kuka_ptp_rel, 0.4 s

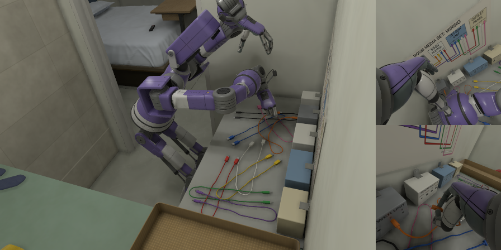R joints 127 7 -97 90 62 -109 155, 572 5 120, 32 12 -94, 33 -94 0, 1, tips 18 34 106, 19 56 108, 7 45 63, -10 43 56. L joints 158 2 -62 66 77 -115 61, 482 -55 482, 0 0 -100, -100 0 0, 96, tips 15 12 123, 21 -106 124, 4 -106 125, -13 -107 122. Torso joints 354. Base. Camera 724 -1151 1015, -38 69 -62, 91 38 -15

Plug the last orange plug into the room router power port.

R: PTP_REL {A1 -6.29, A2 -2.98, A3 -1.26, A4 -13.95, A5 -1.51, A6 -0.40, A7 5.50}
R: GRIP(0.0)
R: SET_middle({middle_x 0.0, middle_y 0.0, middle_z 1.6})
L: PTP_REL {A1 -0.01, A2 0.04, A3 0.01, A4 0.05, A5 0.01, A6 -0.01, A7 0.02}
